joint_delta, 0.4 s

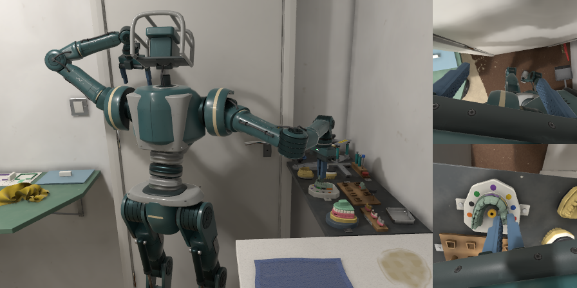R joints 109 124 -110 111 -101 90 40, 195 -574 67, 0 0 -100, 78 62 0, 9. L joints 14 126 56 129 148 -100 61, 193 220 423, 31 6 -95, -3 -100 -7, 110. Torso joints 470. Base. Camera -1253 -658 632, 90 33 -29, 33 -94 -3

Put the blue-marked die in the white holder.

R499500495499498493499491 B500500500
